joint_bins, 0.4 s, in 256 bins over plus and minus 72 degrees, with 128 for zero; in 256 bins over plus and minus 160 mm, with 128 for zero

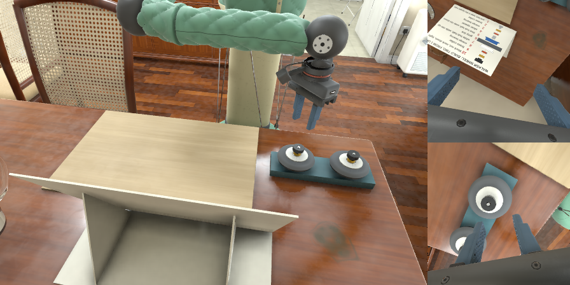R joints 75 20 -81 91 -104 94 126, 795 67 155, 0 0 -100, -83 -56 0, 41. L joints 93 31 -69 83 88 -86 53, 934 76 512, 30 -33 -90, 5 94 -33, 110. Torso joints 682. Camera 1414 -126 578, -77 -5 -64, -7 100 1

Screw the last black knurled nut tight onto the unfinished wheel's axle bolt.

132 130 130 139 133 132 113 254 128 128 128 128 128 128 128 255 128
